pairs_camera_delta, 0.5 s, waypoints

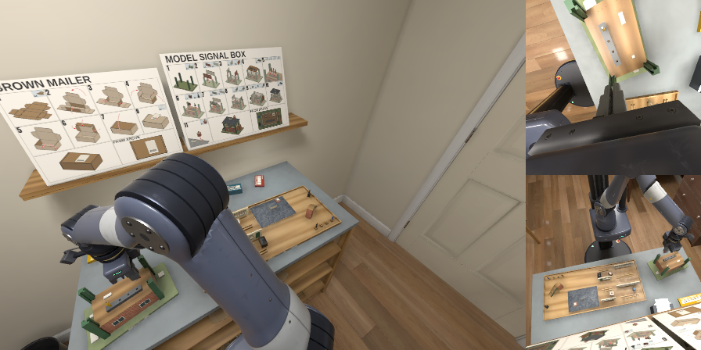R -367 282 557, 1 78 62, -56 -51 65, 4. Base. Camera 755, 0 -79 -62

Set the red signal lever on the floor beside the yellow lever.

position x=-72 y=+56 z=+0 rotation rx=-0.2 ry=-5.9 rz=-4.1 grip=-4 | base forward=+0 left=+0 turn_left=+0.0
